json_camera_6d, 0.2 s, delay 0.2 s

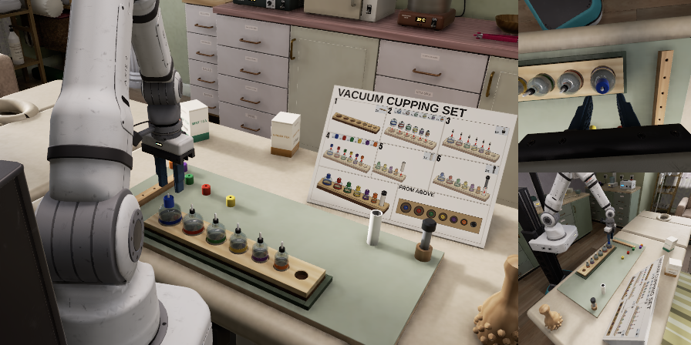R -195 24 1119, -1 87 49, -83 -27 48, 37. Base. Camera 698, 1 -88 -48
{"arm": {"position": [-0.195, 0.024, 1.119], "rotation": [-0.551, 0.405, -0.730, -0.834, -0.274, 0.478], "gripper": 0.037}, "base": [0.000, 0.000, 0.000]}

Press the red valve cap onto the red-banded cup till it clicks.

{"arm": {"position": [-0.166, 0.006, 1.196], "rotation": [-0.552, 0.403, -0.730, -0.834, -0.273, 0.479], "gripper": 0.037}, "base": [0.000, 0.000, 0.000]}
